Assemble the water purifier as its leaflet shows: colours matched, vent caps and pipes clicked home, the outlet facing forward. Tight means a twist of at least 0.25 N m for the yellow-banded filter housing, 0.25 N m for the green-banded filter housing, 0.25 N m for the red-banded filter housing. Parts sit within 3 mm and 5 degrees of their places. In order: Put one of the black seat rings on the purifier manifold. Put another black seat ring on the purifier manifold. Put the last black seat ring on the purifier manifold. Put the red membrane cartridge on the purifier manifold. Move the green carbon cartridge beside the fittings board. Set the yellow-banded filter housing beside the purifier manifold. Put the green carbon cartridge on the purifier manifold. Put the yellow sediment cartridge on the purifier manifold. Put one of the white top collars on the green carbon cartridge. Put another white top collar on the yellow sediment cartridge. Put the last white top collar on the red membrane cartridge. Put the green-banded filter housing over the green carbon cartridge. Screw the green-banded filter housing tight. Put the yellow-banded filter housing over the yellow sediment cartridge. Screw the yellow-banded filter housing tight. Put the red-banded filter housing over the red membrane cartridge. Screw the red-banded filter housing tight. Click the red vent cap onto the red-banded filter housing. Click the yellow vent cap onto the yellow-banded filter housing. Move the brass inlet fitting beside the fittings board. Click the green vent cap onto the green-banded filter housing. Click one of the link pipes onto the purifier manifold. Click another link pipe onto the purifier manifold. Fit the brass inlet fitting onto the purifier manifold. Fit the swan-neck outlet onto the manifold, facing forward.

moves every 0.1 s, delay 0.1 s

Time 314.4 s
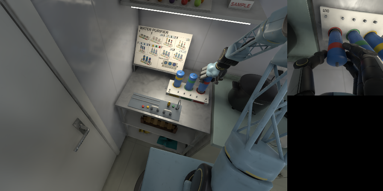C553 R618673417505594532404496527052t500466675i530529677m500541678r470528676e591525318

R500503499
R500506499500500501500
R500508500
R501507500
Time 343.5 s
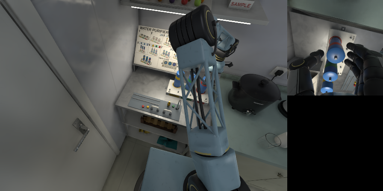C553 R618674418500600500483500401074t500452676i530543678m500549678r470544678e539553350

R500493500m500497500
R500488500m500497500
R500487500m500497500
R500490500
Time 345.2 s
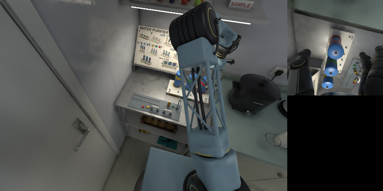C553 R618668418500600500483500401152t500409676i530621660m500591678r470622660e539550348

R492496492500498500500t500505500m500494500
R485492486500496499500t500509500m500491500
R479490480500494499500t500510500m500490500
R476489477499493499500t500510499m500490499
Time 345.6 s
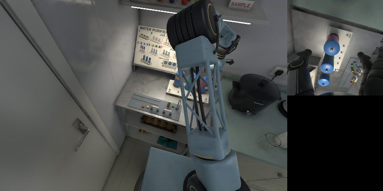C553 R613666414501600500487500401145t500415676i530625657m500583679r470625657e537547345

R476489476499493499500t500509499m500490499
R475489476499493499500t500507500m500490500e480482476
R474490476498493499500t500506500m500490500
R473492477498493499500t500506500m500489500
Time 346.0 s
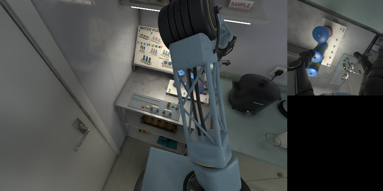C553 R602661403502600500498500400122t500425676i530625657m500570678r470625657e529537334

R471496480498494500500t500507500m500488500
R469500483498495500500t500508500m500488500
R466504488498495500500t500508500m500488500
R465507491499495500500t500509500m500489500
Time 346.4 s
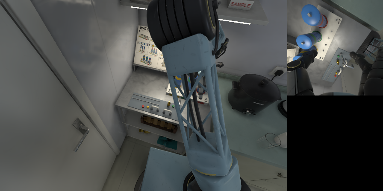C553 R589660395503600498507498400100t500432676i530625657m500556678r470625657e522531323

R466510492499496501500t500509499m500489494
R466510494500497501500t500509500m500488489
R465511495500497501500t500509500m500489485
R465511495500496501500t500510500m500490487
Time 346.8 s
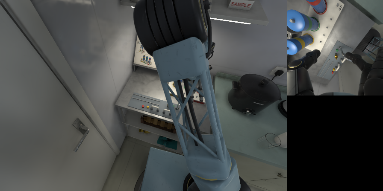C553 R574664391502600498513498401075t500442676i530625657m500540670r470625657e516529317

R466512496500497502500t500509498m500490492
R466512497500497502500t500510493m500490497
R466513496500497501500t500511488m500490499
R465514496500497501500t500511485m500495500
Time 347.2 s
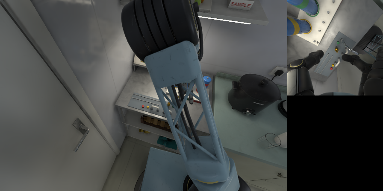C553 R559670390501600498518498402051t500454672i530625657m500528660r470625657e510529314

R466514497500497501500t500510487m500495500e485505495
R467514498500497501500t500510492e485506496
R467515497501497501500t500508497e486505496
R467516497501497501500t500507500
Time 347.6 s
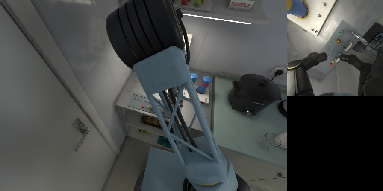C553 R544676388500600498523498403032t500467657i530625657m500522660r470625657e504531311

R468517497500497501500t500505501
R468517497500498501500
R469518496501498501500t500504499i500497503m500494498r500497503
R469519496501497501500t500501500i500499500m500500501r500500501
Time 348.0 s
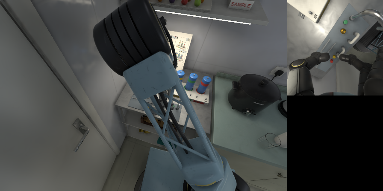C553 R529684387499600499526499404025t500473658i530625657m500521660r470625657e498535310

R470520497500497500500m500499500
R469521497500497500500t500502501i500501499m500503501r500501499
R469521496501498500500i500505496
R471522496501498500500i500505496
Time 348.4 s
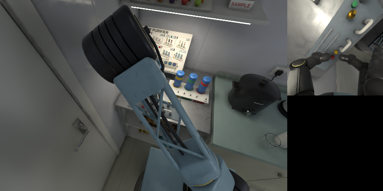C553 R516693385499600499530499405023t500474658i530621661m500520660r470623658e491539310

R470524496501497500500
R471524496r500503497
R478519497500498500500
R486512499e490510500
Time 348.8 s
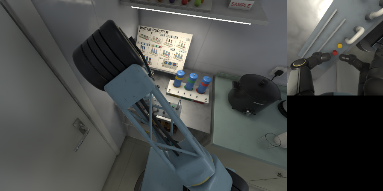C553 R503703383500600500533500406022t500476658i530624658m500521660r470623659e484546310

R493505499
R498501499
hold
hold
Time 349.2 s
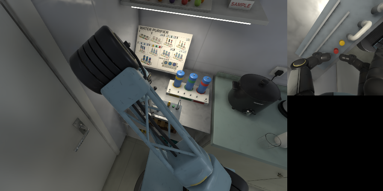C553 R500706383500600500534500406022t500476658i530623658m500521660r470622659e481549310

R501507498501500500500
R502515496
R502516497
R501512499
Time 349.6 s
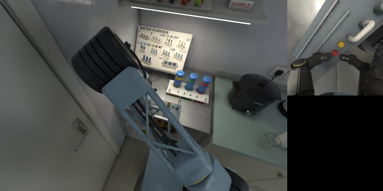C553 R501710382500600500534500406022t500476658i530623658m500521660r470622659e481550312

R500507499
hold
hold
R501499500
hold
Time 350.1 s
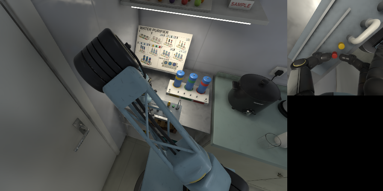C553 R501712382500600500534500406022t500476658i530623658m500521660r470622659e481552314

hold
Rt500504500m500496500r500502498
Rt500505500m500495500
Rt500505500m500495500
Rt500504500m500495500
Rt500503500m500495500
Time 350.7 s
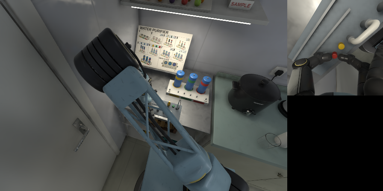C553 R501712382500600500534500406014t500480658i530623658m500517660r470621660e481551314

Rt500503500
Rt500500499i500501499m500498499
Rt500502498i500498501m500496497r500500499
R500497500i500496503r500498502
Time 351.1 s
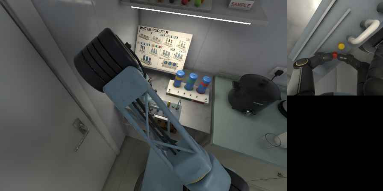C553 R501712382500600500534500406011t500481658i530623659m500515661r470621660e481551314

R500492500t500503498i500496504m500494497r500497502
R500491500i500498501m500495498r500498501
Rr500499501
Ri500498501
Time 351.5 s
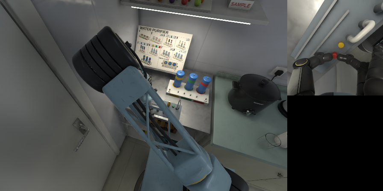C553 R501709382500600501534500406010t500481658i530616664m500514660r470613667e481550312

Ri500493504r500503498
Ri500492505
R501494500
R501483500
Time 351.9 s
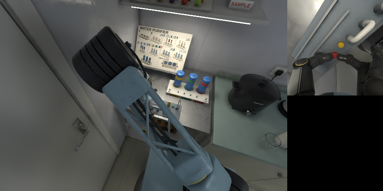C553 R501709382500600500534500406010t500481658i530609668m500514660r470615665e481550312

R504470501500499500500
R508459502500498500500
R516454504500498500500
R525455507500497500500e517477486
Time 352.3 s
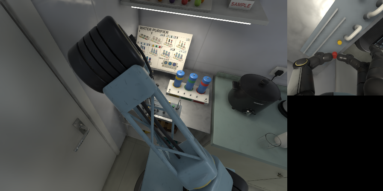C553 R504695383500600501536501407010t500481658i530608669m500514660r470615665e485542306

R533461509499496500500
R540468511499495499500
R546476514500494499500
R549483515500494499500
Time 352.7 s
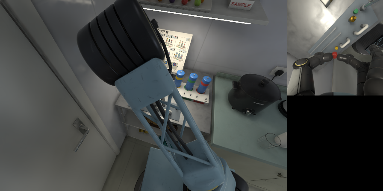C553 R519679387500600501542501409010t500481658i530608669m500514660r470615665e494533303

R551489515500494499500
R551492515500494499500
R551492515500494499500
R551492515500493499500
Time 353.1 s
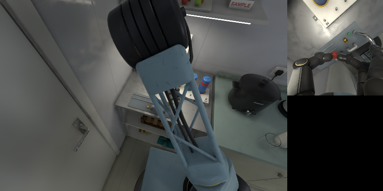C553 R541674394501600501551500414010t500481658i530608669m500514660r470615665e505530310

R551493515501493500500
R552493515501494500500
R552493514500494499500
R551493515500494499500e522505519
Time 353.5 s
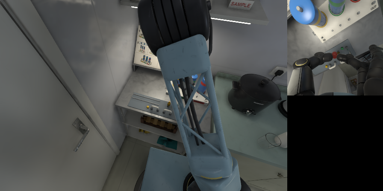C553 R564671401501600501559501420010t500481658i530608669m500514660r470615665e517530319

R551493515500494499500e523505519
R551493515501493499500e526505518
R551493514501493499500
R552493515501494499500
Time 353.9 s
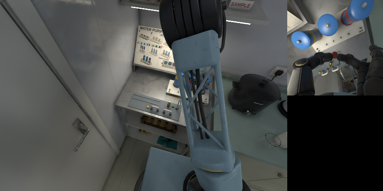C553 R586668407502600502568500426010t500481658i530608669m500514660r470615665e528532328

R551492515501494499500
R550493514500494499500
R545494512500495500500
R536495511501496500500
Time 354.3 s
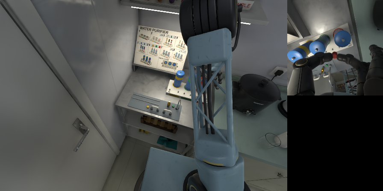C553 R608665414503600502574499433010t500481658i530608669m500514660r470615665e541536335

R525498507501497499500
R513503503
R504505502500499500500
hold
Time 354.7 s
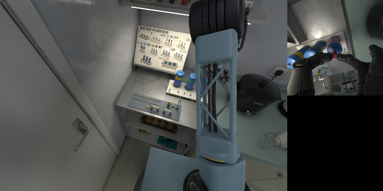C553 R617665417503600502577499436010t500481658i530608669m500514660r470615665e548539339

hold
hold
hold
R502503501502500500500
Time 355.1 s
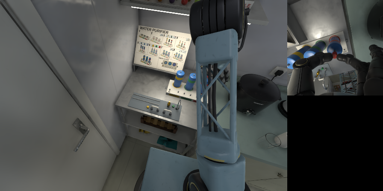C553 R617665417503600502577499436010t500481658i530608669m500514660r470615665e549539340

R503507501503500501500
R502508500
R501507500
R499505500
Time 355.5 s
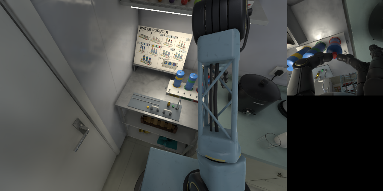C553 R618668417502600505577502436010t500481658i530608669m500514660r470615665e550539340

Rt500504498i500497502m500494497r500498501
Rt500505498i500494504m500493497r500496502
R500499500i500493504r500496503
R500500500i500492504m500492496r500492505
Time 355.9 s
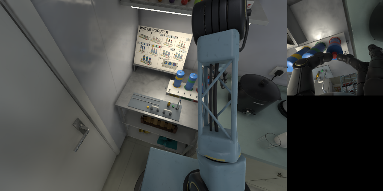C553 R618669417502600505577501436010t500481658i530604671m500514660r470612667e550539341

R500503500t500505497i500493503r500492505
R500506500i500495503r500495503
R500507500i500497502r500495503
R500509500i500498501m500492497r500495503
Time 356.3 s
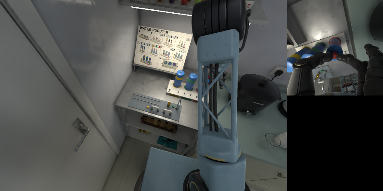C553 R618669418502600505577502436010t500481658i530597675m500514659r470605671e550540341

R501509500
R501509500
hold
R500509500
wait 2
R500505500
R500502500
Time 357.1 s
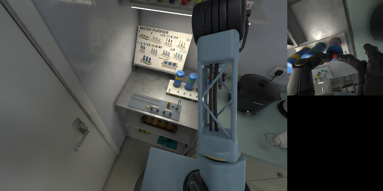C553 R618670418502600505577502436010t500481657i530595676m500515658r470601674e551540342

R500499500
R500497500e497501501
R500497500
hold
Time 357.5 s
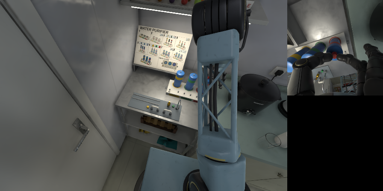C553 R618669417502600505577502436010t500481658i530595676m500514660r470601674e550540341

hold
Rt500503499m500496498
Rt500500499m500500499
Rt500499500m500501500
hold
Rt500498500m500502500
Rt500497500i500505497m500504500r500504497
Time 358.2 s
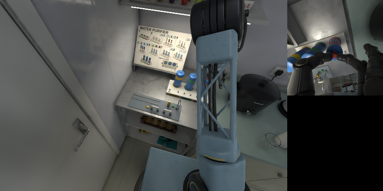C553 R618669417502600505577501436011t500481658i530595676m500515660r470601674e549540341

Rt500494500i500513493m500507500r500511493
Rt500496500i500517491r500515490
Ri500520487r500516489
Ri500516489r500513490
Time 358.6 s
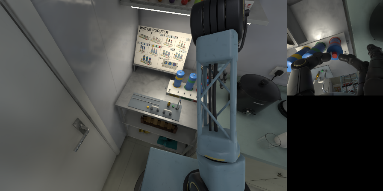C553 R618669417502600505577501436021t500476658i530606670m500520660r470610669e549540341

Ri500512491r500509493
Rr500506495
R500498500t500501500i500503498
R499495499i500501499
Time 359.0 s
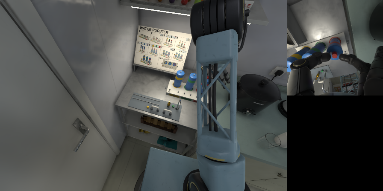C553 R618669417502600505577501436023t500475658i530624658m500522661r470623658e549540341

R495495496500502500500
R488499492500503500500
R479503487500505501500i500502498
R470506480499508501500
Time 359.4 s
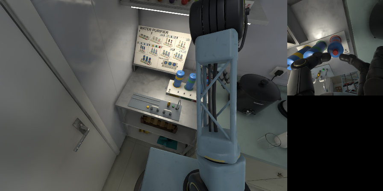C553 R615667416502600505576502434022t500476658i530623659m500522661r470624657e547538339

R464507476499509500500
R459507474499510500500
R458507473499511501500i500503497
R457507473499511501500
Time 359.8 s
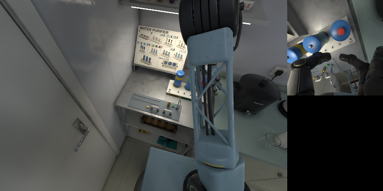C553 R600670406502600504566502425022t500476658i530623659m500522661r470624657e538533332

R456508474499510500500
R455508476499511500500
R454508478499511501500e470496481
R453508480499511501500
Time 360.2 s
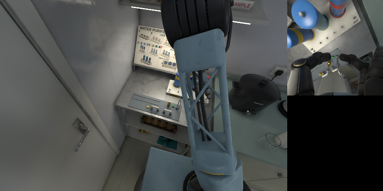C553 R581674394502600503552502415022t500476658i530622659m500522661r470624657e527529323

R453508483499511500500
R452508486499511501500
R451508488499510501500
R451507491499510501500
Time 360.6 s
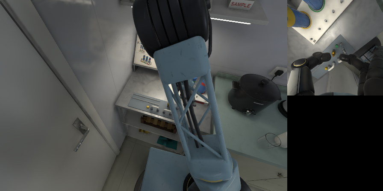C553 R560677387501600503537502407022t500476658i530622659m500522661r470624657e514528314

R450507493499511500500
R450509495499511500500
R450512496499510501500
R451514497500510501500e470514491
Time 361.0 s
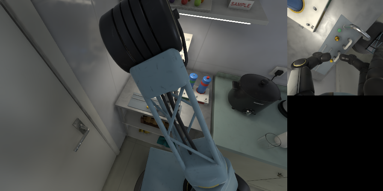C553 R538681383501600501520501402022t500476658i530622659m500522661r470624657e500531307

R454520498500509501500e470518494
R458527498500508501500
R467534498500507501500
R476538498500505501500
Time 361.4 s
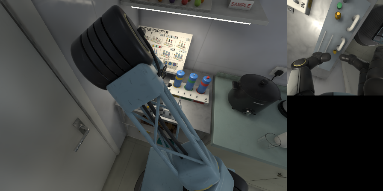C553 R518690382501600501506501400022t500476658i530622659m500522661r470624657e487539305

R486535499500503501500
R495527500
R499516500
R500506500
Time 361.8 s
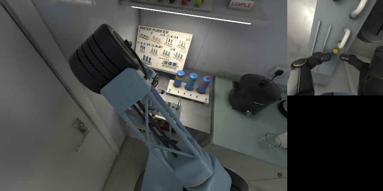C553 R511704381501600500501500400022t500476658i530622659m500522661r470624657e481548310

hold
R501500500500500500500
R501500500
hold
